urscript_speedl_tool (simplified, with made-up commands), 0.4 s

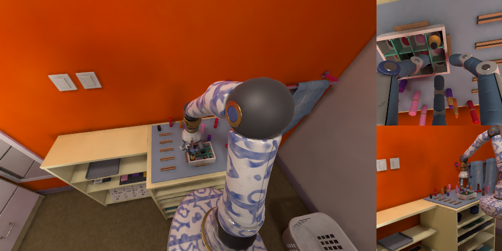R 15 600 407, -1 100 1, -87 -1 49, 36, tips 0 -26 147, 23 13 147, -23 13 147. Base. Camera 1551, 0 73 68, 100 0 0

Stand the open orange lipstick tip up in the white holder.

speedl(in_tool([-0.155, 0.154, -0.012, 0.01, 0.01, 0.22]), a=5)
rq_move(188)
set_thumb([0.000, 0.000, 0.000])
set_index([0.000, 0.000, 0.000])
set_middle([0.000, 0.000, 0.000])
set_base([0.000, 0.000, 0.000])
